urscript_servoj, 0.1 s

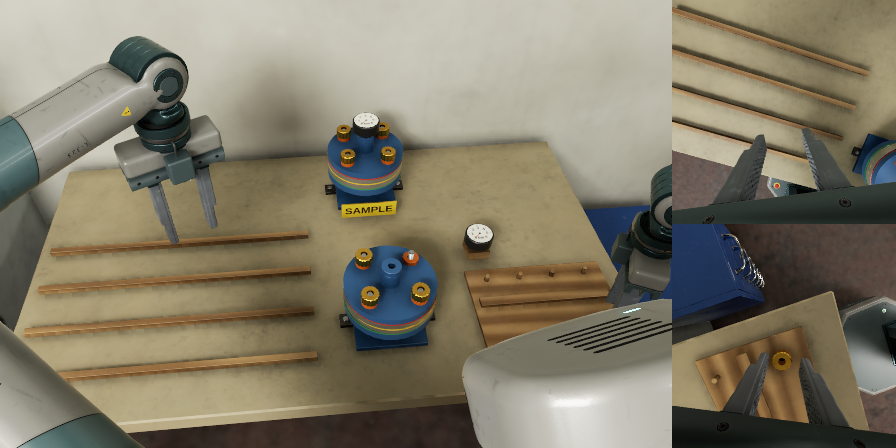R joints 117 69 -123 132 -88 79 1, 434 -361 896, 0 0 -100, -85 52 0, 42. L joints 115 49 -100 101 -72 95 -107, 586 296 1063, 0 0 -100, 36 -93 0, 50. Torso joints 640. Camera -33 176 1688, 68 -11 -73, -17 -99 -1
servoj([2.0459, 1.2084, -2.1386, 2.3022, -1.5289, 1.3719, 0.0200]) # right
rq_move(170) # right
servoj([2.0073, 0.8496, -1.7457, 1.7647, -1.2614, 1.6665, -1.8724]) # left
rq_move(156) # left
set_torso([0.640])

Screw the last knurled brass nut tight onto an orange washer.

servoj([2.0357, 1.2112, -2.1420, 2.3046, -1.5471, 1.3600, 0.0143]) # right
rq_move(155) # left
